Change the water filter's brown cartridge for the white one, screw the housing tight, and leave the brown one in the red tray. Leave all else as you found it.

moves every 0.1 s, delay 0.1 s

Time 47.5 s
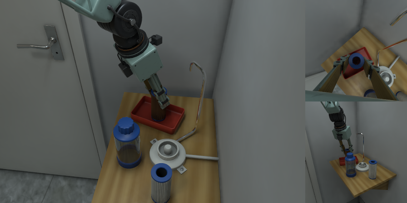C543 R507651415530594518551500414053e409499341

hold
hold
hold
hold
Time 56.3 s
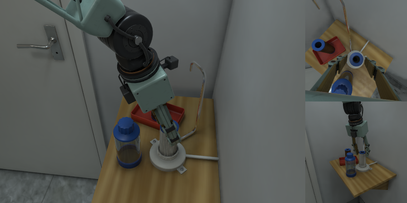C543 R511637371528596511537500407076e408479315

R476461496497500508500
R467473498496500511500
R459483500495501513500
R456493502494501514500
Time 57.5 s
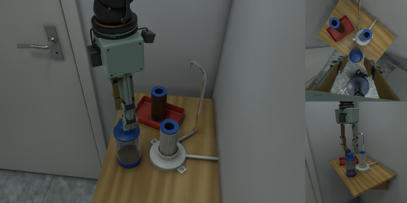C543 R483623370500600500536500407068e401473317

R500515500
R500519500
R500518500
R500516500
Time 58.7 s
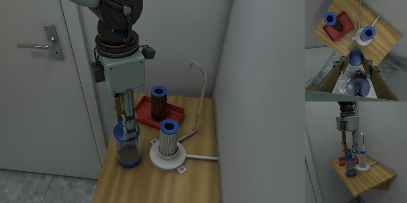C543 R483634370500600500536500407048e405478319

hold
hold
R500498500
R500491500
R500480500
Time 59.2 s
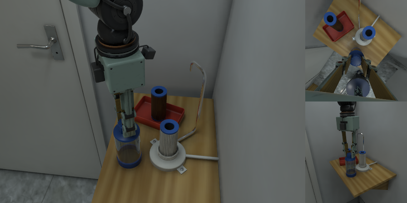C543 R483633370499600500536500407043e404477319

R500466500
R500456500
R500451500500500500500
R500452500
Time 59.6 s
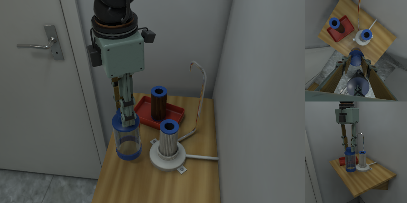C543 R483620370500600500536500407043e400472316

R502452500
R506453500
R518459501500501501500
R530469502500502501500
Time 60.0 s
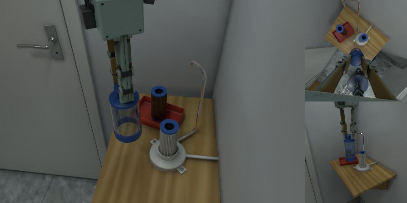C543 R484599370500600500536500407043e394465312

R541483503500503500500
R546494504500503499500
R548501504500503499500
R543506503
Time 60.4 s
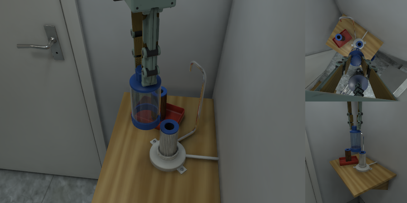C543 R503589372499600500532500405043e407477314

R530510502501502498500
R515513501
R506508500
R502504500
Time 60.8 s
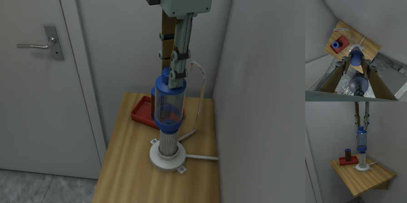C543 R513593372499600500530501404043e413484316

hold
hold
R500509500
R500519501
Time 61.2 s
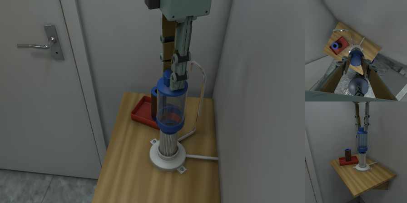C543 R514593372500600500530500404043e413484316

R500528501
R500531500
R500536500
R500539500
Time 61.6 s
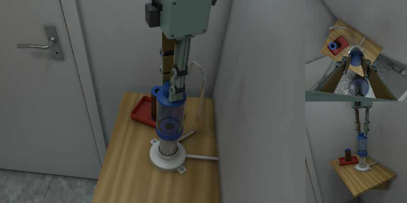C543 R514606373500600500530500404043e416488317

R500538500
R500532500
R500521500
R500513500
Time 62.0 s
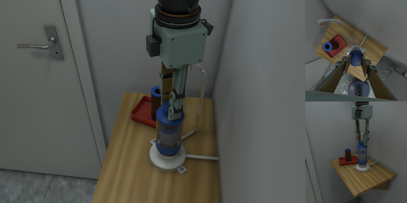C543 R514622373500600500530500404043e419492319

R500509499
R500508499
hold
R500502500
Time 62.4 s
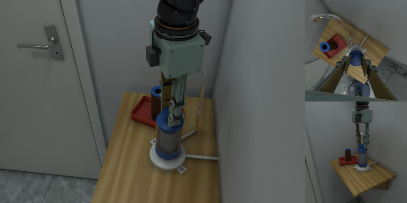C543 R514625373500600500530500404043e419493319

hold
hold
R500502500500517500500
R500502500500534500500
R501502500500540500500
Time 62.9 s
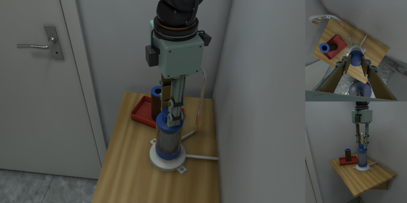C543 R514625373500600500512500401043e419493319

R501502500500541500500
R500502500500541500500
R500502500500541500500
R500502500500541501500
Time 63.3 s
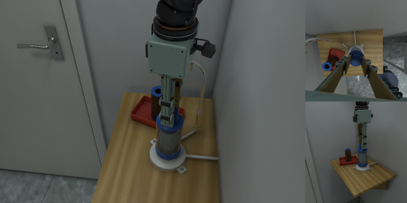C543 R514626373500600500453500412043e419493319

R501502500500541501500
R500502500500541500500
R500502500500541500500
R500502500500540500500
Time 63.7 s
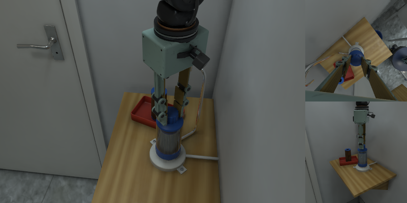C543 R514626373500600500414500449043e419493319

R500502500500540500500
R500502500500541500500
R500502500500541500500
R500502500500541500500
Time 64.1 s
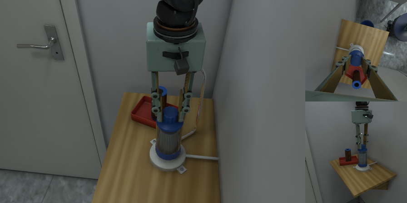C543 R514626373500600500401500517043e419493319

R500502500500541500500
R500502500500541500500
R500502500500541500500
R500502500500541500500
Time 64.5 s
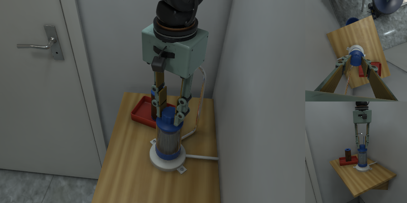C543 R514626373500600500429500571043e419493320

R500502500500541500500
R500502500500540500500
R500502500500540500500
R500502500500541500500
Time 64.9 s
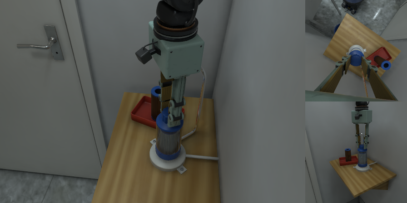C543 R514626373500600500484500599043e419494320

R500502500500541500500
R500502500500540500500
R500502500500540500500
R500502500500541500500
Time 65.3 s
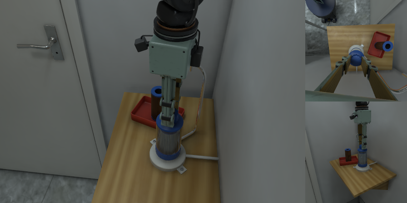C543 R514626373500600500544500590043e420494320

R500502500500541500500
R500502500500541500500
R500502500500541500500
R500502500500541500500
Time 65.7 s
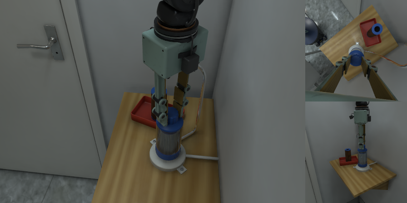C543 R514626373500600500588500548043e420494320

R500502500500541500500
R500502500500541500500
R500502500500541500500
R500502500500541500500
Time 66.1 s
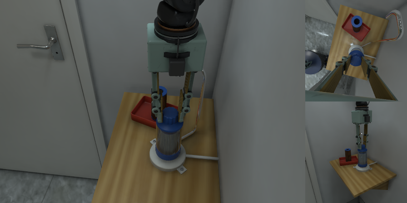C543 R514626373500600500599500488043e420494320

R500502500500541500500
R500502500500541500500
R500502500500535500500
R500502500500520499500
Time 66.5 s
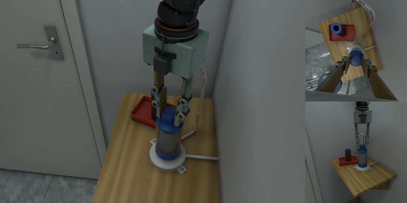C543 R514626373500600500578500438043e420494320

hold
hold
R500501500500500500512
R500500500
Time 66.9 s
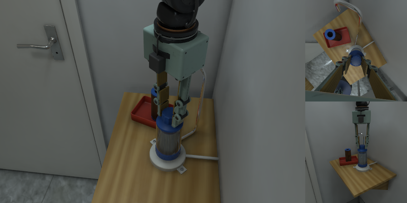C543 R514626373500600500566500425043e420494319

hold
R501500500500497500500
R501500500500483500500
R500500500500468500500
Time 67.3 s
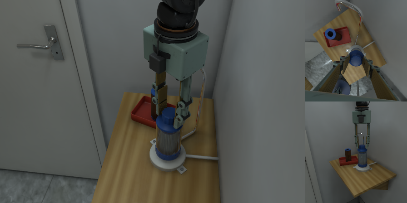C543 R514626373500600500574500433055e420494319

R500500500500461500500
R500499500500460500500
R500500500500460500500
R500500500500461500500
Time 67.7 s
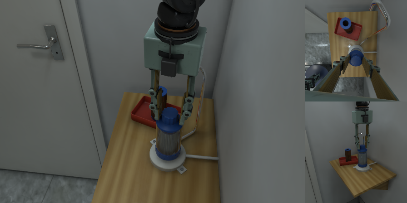C543 R514626373500600500598500479055e420494319

R500500500500461500500
R500500500500460500500
R500500500500460500500
R500500500500460500500
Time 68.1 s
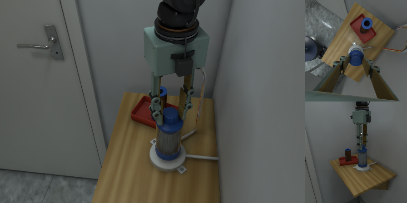C543 R514626373500600500592500539055e420494320

R500500500500461500500
R500500500500461500500
R500500500500461500500
R500500500500460500500
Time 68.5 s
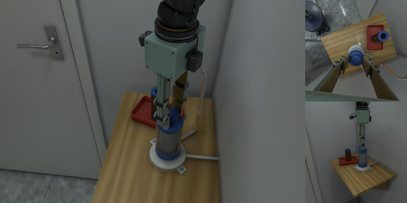C543 R514626373500600500547500588055e420494320

R500500500500460500500
R500500500500461500500
R499500500500460500500
R499500500500460500500
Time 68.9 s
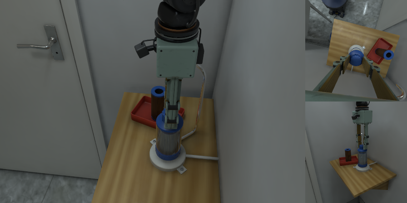C543 R514626373500600500495500600055e420494320

R500500500500461500500
R501500500500461500500
R500500500500461500500
R500500500500461500500
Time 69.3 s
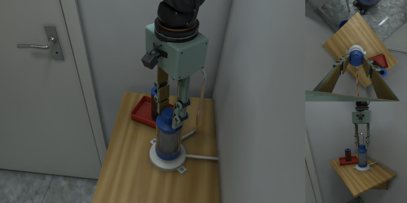C543 R514626373500600500433500574055e420494320

R500500500500460500500
R500500500500460500500
R500500500500460500500
R500500500500461500500
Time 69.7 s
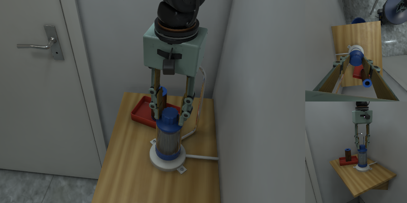C543 R514626373500600500402500522055e420494320

R500500500500461500500
R500500500500460500500
R500500500500460500500
R500500500500467500500
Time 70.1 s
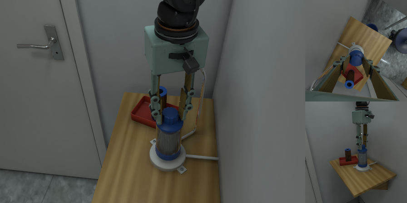C543 R514626373500600500408500462055e420494320

R500500500500483500500
hold
R500500500500500500500
R500500500500500500479
hold
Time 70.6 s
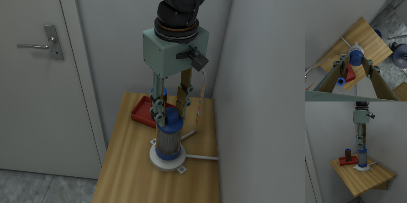C543 R514626373500600500415500448055e420494320

hold
hold
hold
hold
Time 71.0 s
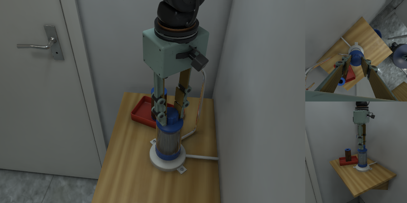C543 R514626373500600500415499448043e420494320

R500500500500507500500
R500500500500522500500
R500500500500535500500
R500500500500539499500
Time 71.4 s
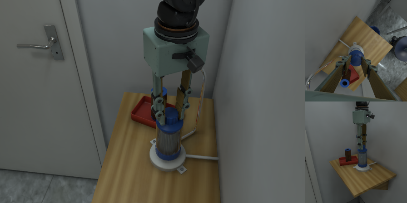C543 R514626373500600500403499476043e420494320

R500500500500539499500
R500500500500540499500
R500500500500539499500
R500500500500539499500
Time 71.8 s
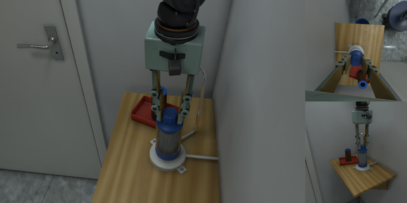C543 R514626373499600500407500536043e420494320

R500501500500540499500
R500501500500540499500
R500501500500539500500
R501501500499539500500
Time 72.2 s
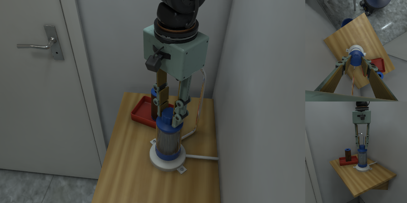C543 R514627373500600500444500583043e420494319

R500501500499540500500
R500501500500540500500
R500501500500540500500
R501501500499539500500
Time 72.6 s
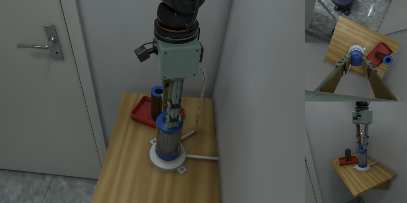C543 R514627373500600500502500600043e420494319

R500501500499539500500
R500501500500540500500
R500501500499540500500
R501501500499540500500
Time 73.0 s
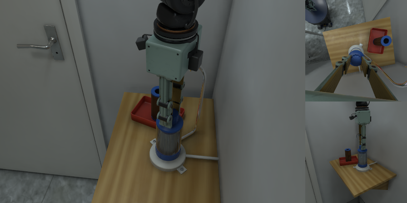C543 R514627373500600500559500581043e420494320

R501501500500539500500
R500501500500539500500
R500501500500540500500
R501501500500539500500
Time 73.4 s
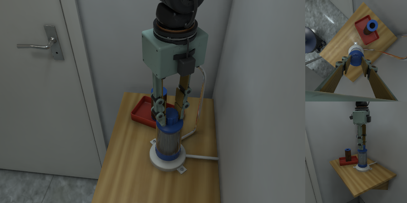C543 R514627373500600500595500532043e419494320

R501501500500539500500
R500501500500540500500
R500501500500540500500
R500501500500539500500
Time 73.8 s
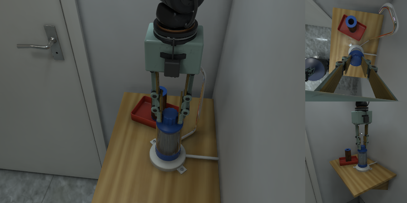C543 R514627373500600500596500472043e420494320

R500501500501539500500
R500501500501540500500
R500501500500529500500
R501501500500512501500
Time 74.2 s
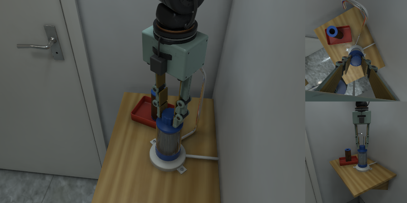C543 R514627373500600500568500426043e420494320

hold
R500501500500500500500
hold
R500501500501500500512
hold
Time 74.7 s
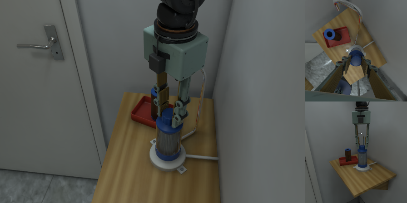C543 R514627373500600500566500425043e420494320

R500500500
hold
hold
hold
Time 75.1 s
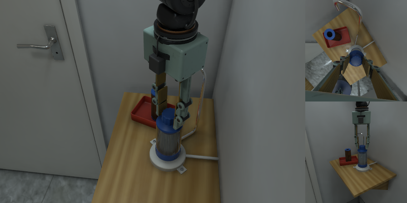C543 R514627373500600500566500425055e420494320

hold
R500500500500489500500
R500500500500473500500
R500500500500463500500
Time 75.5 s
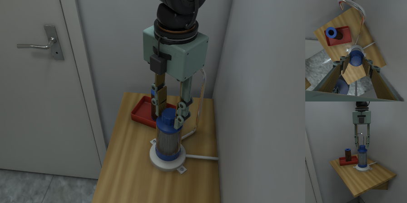C543 R514627373500600500579500439055e420494320

R500500500500460500500
R500501500500460500500
R500500500500460500500
R500500500500461500500
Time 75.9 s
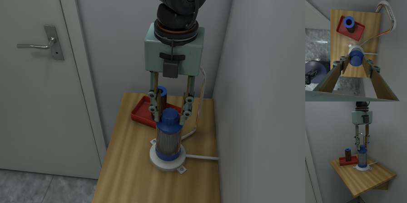C543 R514627373500600500599500488055e420494320

R500500500500461500500
R500500500500460500500
R500500500500460500500
R500500500500461500500
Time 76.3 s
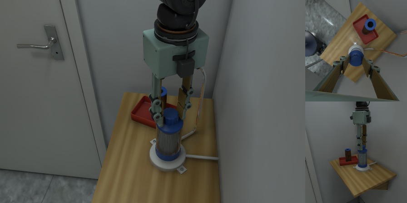C543 R514627373500600500584500554055e420494320

R500500500500461500500
R500500500500461500500
R500500500500461500500
R501500500500460500500
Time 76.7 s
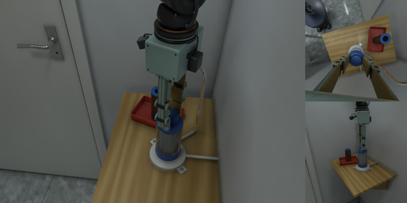C543 R514627373500600500545500589055e420494320

R500500500500460500500
R500500500500461500500
R500500500500461500500
R500500500500460500500
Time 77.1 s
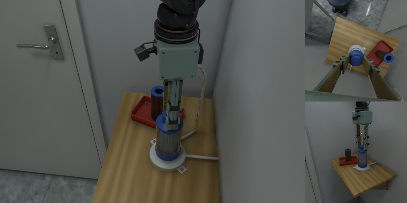C543 R514627373500600500478500598055e420494320

R500500500500460500500
R500500500500461500500
R500500500500461500500
R500500500500460500500
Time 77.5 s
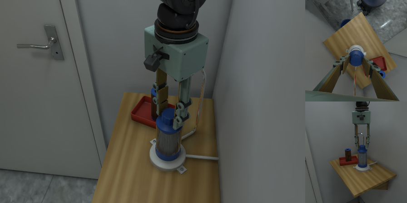C543 R514627373500600500426500567055e420494320

R500500500500461500500
R500500500500461500500
R500500500500461500500
R500500500500460500500
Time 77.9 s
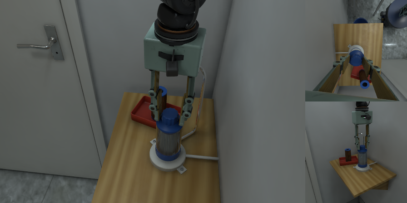C543 R514627373500600500401500513055e420494320

R500500500500460500500
R500500500500461500500
R500500500500463500500
R500500500500476500500
